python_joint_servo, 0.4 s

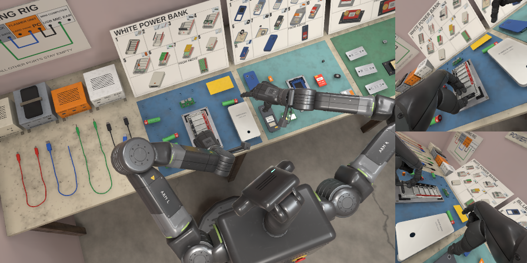R joints 126 64 -120 125 69 -31 35, 485 -161 100, 20 17 -97, 74 62 26, 60, tips 15 -4 125, 15 98 126, 6 44 74, -10 40 66, -21 39 60. L joints 128 17 -122 135 57 -78 131, 403 52 45, 9 0 -100, -99 -10 -9, 11, tips 15 -33 124, 23 -59 126, 6 -60 125, -10 -42 58, -21 -39 53. Torso joints 186. Base. Camera 55 209 1279, 32 -10 -94, -34 -94 -1
right.servo_j([2.200, 1.116, -2.091, 2.188, 1.208, -0.549, 0.609])
right.gripper.move(0.060)
right.move_thumb(0.015, -0.004, 0.125)
right.move_index(0.015, 0.098, 0.126)
right.move_middle(0.006, 0.044, 0.074)
right.move_ring(-0.010, 0.040, 0.066)
right.move_little(-0.021, 0.039, 0.060)
left.servo_j([2.240, 0.293, -2.123, 2.359, 0.995, -1.368, 2.283])
left.gripper.move(0.011)
left.move_thumb(0.015, -0.033, 0.124)
left.move_index(0.023, -0.059, 0.126)
left.move_middle(0.006, -0.060, 0.125)
left.move_ring(-0.010, -0.042, 0.058)
left.move_little(-0.021, -0.039, 0.053)
torso.move(0.186)
base.move(0.000, 0.000, 0.000)

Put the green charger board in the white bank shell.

right.servo_j([2.196, 1.114, -2.092, 2.186, 1.205, -0.546, 0.610])
right.move_thumb(0.014, -0.005, 0.124)
right.move_index(0.015, 0.098, 0.125)
left.servo_j([2.270, 0.298, -2.108, 2.348, 1.043, -1.360, 2.265])
left.gripper.move(0.017)
left.move_thumb(0.015, -0.030, 0.124)
left.move_index(0.023, -0.064, 0.125)
left.move_middle(0.006, -0.063, 0.125)
left.move_ring(-0.010, -0.040, 0.064)
left.move_little(-0.022, -0.039, 0.057)
torso.move(0.187)
